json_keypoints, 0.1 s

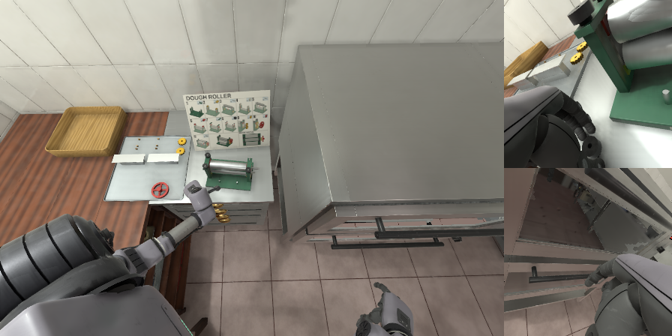R 390 -290 218, 0 0 -100, 100 0 0, 62, tips 15 -6 124, 25 99 125, 5 44 74, -11 40 66, -27 37 59. L 272 455 17, 0 0 -100, -13 -99 0, 32, tips 15 -23 124, 23 -71 126, 5 -70 126, -11 -40 66, -27 -38 59. Base. Head 43 63. Camera 206 43 939, 33 31 -89, 68 -73 0
{"right": {"points": [389.9, -290.1, 337.7, 348.9, -290.1, 217.7, 431.3, -290.3, 217.8], "thumb": [14.7, -6.2, 124.0], "index": [25.2, 98.5, 125.4], "middle": [5.0, 43.8, 73.9], "ring": [-11.3, 40.3, 65.9], "little": [-27.0, 37.3, 59.4]}, "left": {"points": [272.0, 455.1, 137.5, 269.1, 428.7, 17.6, 275.7, 480.8, 17.4], "thumb": [15.2, -23.2, 124.3], "index": [22.6, -70.7, 125.5], "middle": [5.0, -70.5, 125.6], "ring": [-11.3, -40.4, 66.1], "little": [-27.0, -37.5, 59.3]}, "base": [0.0, 0.0, 0.000], "head": [0.753, 1.099]}

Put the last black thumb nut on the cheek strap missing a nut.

{"right": {"points": [390.1, -290.1, 337.8, 349.0, -290.1, 217.7, 431.5, -290.3, 217.8], "thumb": [14.6, -6.2, 123.9], "index": [24.8, 98.5, 125.5], "middle": [5.0, 43.8, 73.6], "ring": [-11.4, 40.3, 66.0], "little": [-27.2, 38.1, 58.9]}, "left": {"points": [272.4, 455.2, 137.6, 269.8, 430.8, 17.7, 275.9, 478.9, 17.5], "thumb": [15.2, -26.1, 124.3], "index": [22.1, -66.7, 125.5], "middle": [5.0, -66.4, 125.6], "ring": [-11.4, -40.4, 66.2], "little": [-27.2, -37.6, 59.0]}}
